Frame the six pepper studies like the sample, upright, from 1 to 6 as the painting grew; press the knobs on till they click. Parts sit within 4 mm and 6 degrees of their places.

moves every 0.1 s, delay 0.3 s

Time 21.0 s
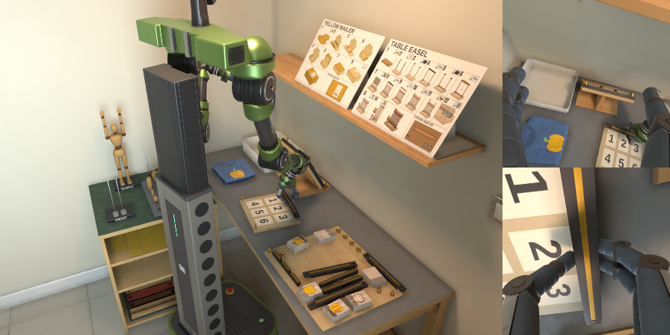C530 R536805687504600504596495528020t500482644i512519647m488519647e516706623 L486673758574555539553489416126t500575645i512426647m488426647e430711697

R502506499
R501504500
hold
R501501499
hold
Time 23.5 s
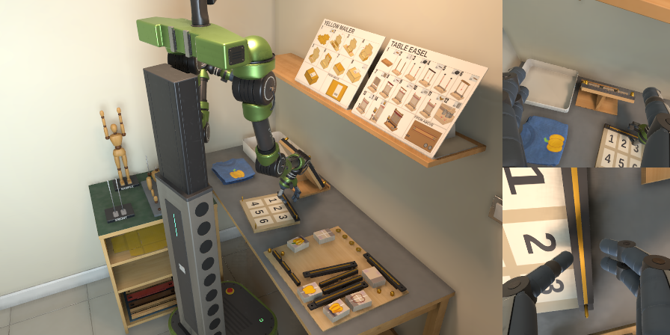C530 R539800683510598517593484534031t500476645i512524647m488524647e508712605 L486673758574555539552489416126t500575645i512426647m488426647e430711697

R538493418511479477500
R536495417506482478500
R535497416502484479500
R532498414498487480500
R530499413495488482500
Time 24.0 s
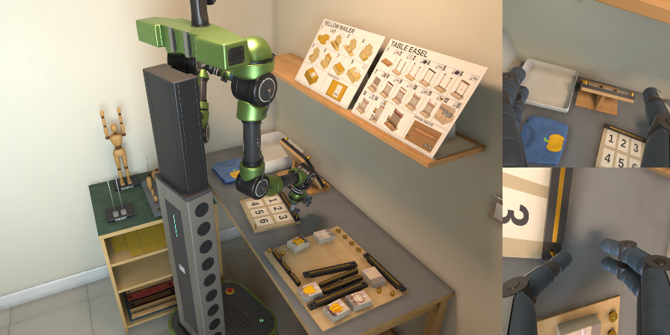C530 R552796658525585546573452548033t500475646i512525647m488524647e492713584 L486672757574555539553489416126t500575645i512426647m488426647e430711697

R526499412492490484500
R523500411489490485500
R519500411486490487500
R515501410484488489500
R511501409481486491500
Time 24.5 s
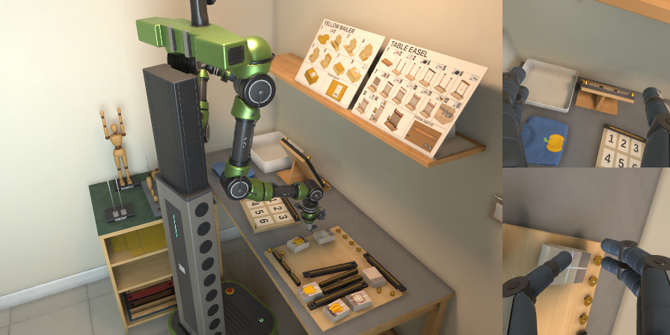C530 R566794626536577552549437560033t500475646i512525647m488524647e478711583 L486673758574555539553489416126t500575645i512426647m488426647e430711697

R508501408479483494500
R505502408476480497500
R502503409474476500500
R500503413473472503500
R498504418472469506500
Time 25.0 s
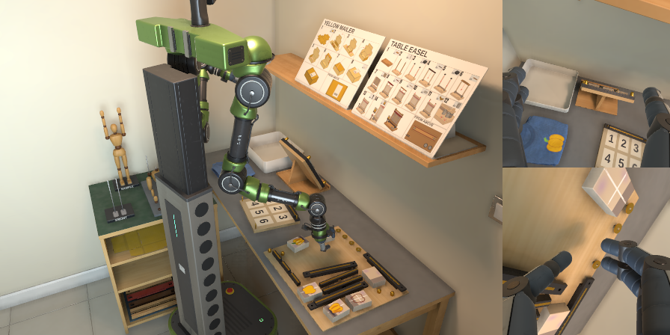C530 R574794589539582543525446580033t500475646i512525647m488524647e477711595 L486673758574555539553489416126t500575645i512426647m488426647e430711697

R498505425472468510500
R497506432473467512500
R498506441476469513500
R498507451479472513500
R499509462483477512500
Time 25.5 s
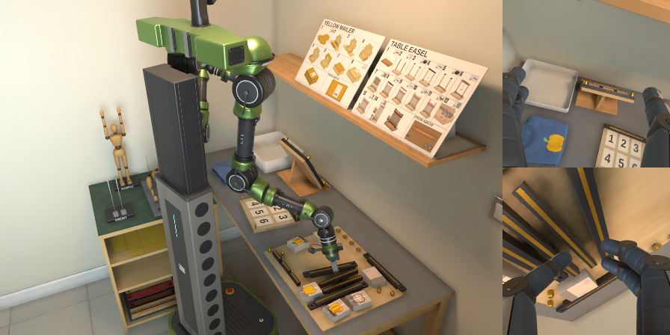C530 R574796560524594526496474597033t500475646i512525647m488524647e485713596 L486673758574555539553489416126t500575645i512426647m488426647e430711697

R499510471487482509500
R499509481491488507500
R499506489495493504500
hold
hold
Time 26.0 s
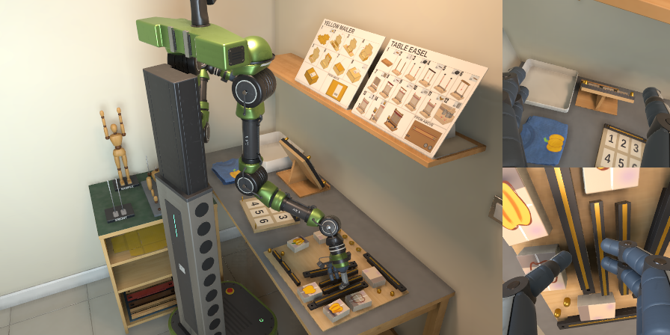C530 R574799541503600504463497593033t500475646i512525647m488524647e494714593 L486673757574555539553489416126t500575645i512426647m488426647e430711697

hold
hold
R500506498
R500512496500500499500
R500517496
R500518498
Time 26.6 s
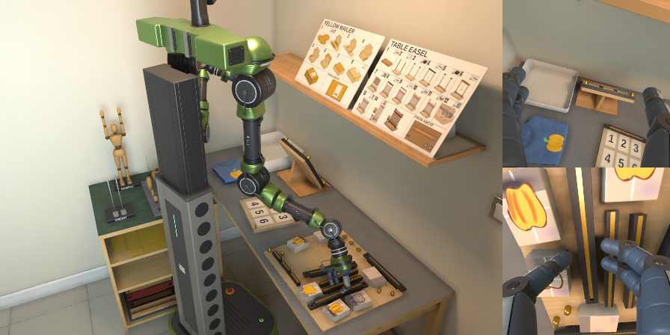C530 R574801538500600500457500590033t500475646i512525647m488524647e496714592 L486673758574555539553489416126t500575645i512426647m488426647e430711697

R499516499
R499512499
hold
R500503499
R501501497
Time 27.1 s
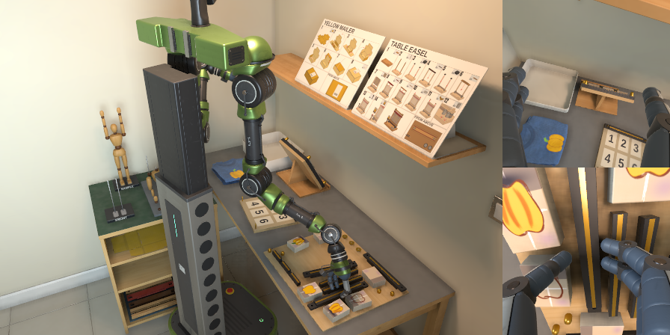C530 R574806537500600500457500590033t500475646i512525647m488524647e498714591 L486673757574555539553489416126t500575645i512426647m488426647e430711697

R502500494
R502500492
R502500492
R501500494
hold
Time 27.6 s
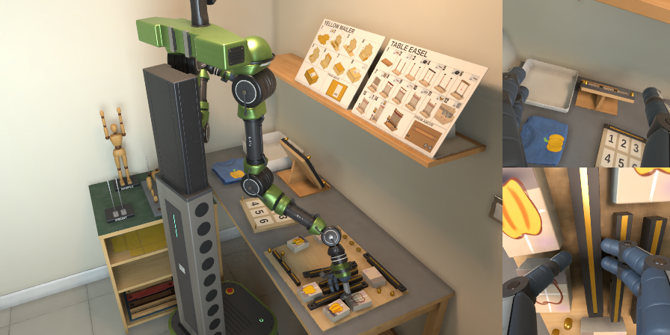C530 R575808537500600500457500590033t500475646i512525647m488524647e500714590 L486673758574555539553489416126t500575645i512426647m488426647e430711697

hold
hold
hold
R499501501i500499500
R498503502
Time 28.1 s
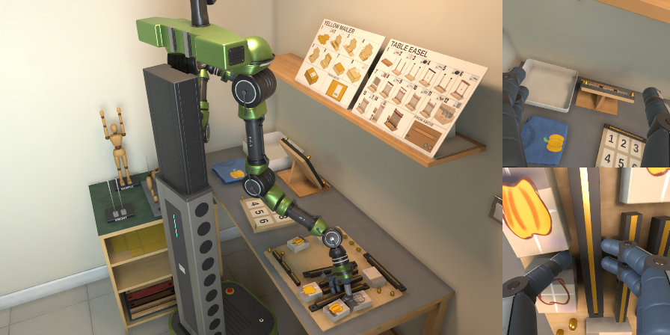C530 R575808535500600500457500590033t500475646i512525647m488525647e500714589 L486673758574555539553489416126t500575645i512426647m488426647e430711697

R498506502
R498508501
R499507500
R499504500
hold
Rt500504500i500495500m500495500
Rt500505500i500494500
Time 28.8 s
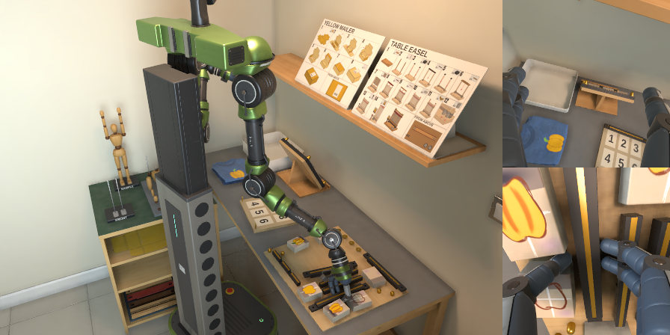C530 R575811536500600500457500590032t500475646i512524647m488524647e501714589 L486673757574555539553489416126t500575645i512426647m488426647e430711697

Rt500505500i500494500m500494500
Rt500505500i500494500m500494500
Rt500501500i500499500m500494500
Rt500510496i500492497m500493497
Rt500520491i500485494m500486494
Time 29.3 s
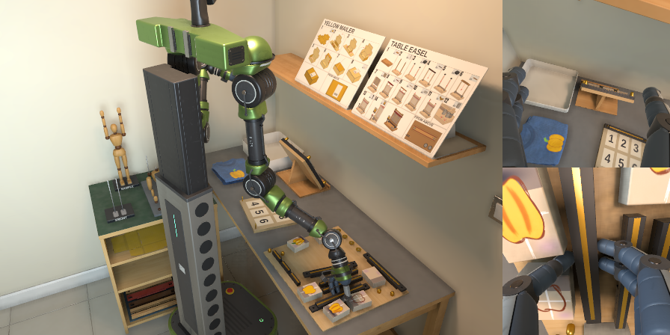C530 R575811536500600500457500590024t500479646i512520647m488520647e501714589 L486673758574555539553489416126t500575645i512426647m488426647e430711697

Rt500527486i500479491m500480491
Rt500525488
Ri500478491m500479491
hold
hold
